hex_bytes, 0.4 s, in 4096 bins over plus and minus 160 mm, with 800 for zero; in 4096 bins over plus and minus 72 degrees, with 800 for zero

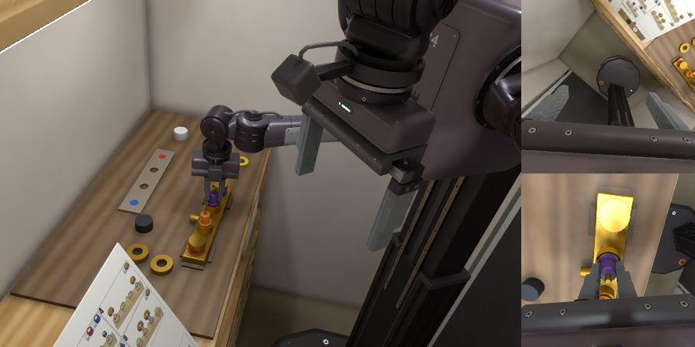R -36 725 840, 0 100 0, 100 0 2, 21. L 110 277 334, 0 100 0, -49 0 87, 110. Base. Camera 809, 7 61 79, 99 -11 0

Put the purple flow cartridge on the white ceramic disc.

80380482C800800800DCF800800800800800800000800800800
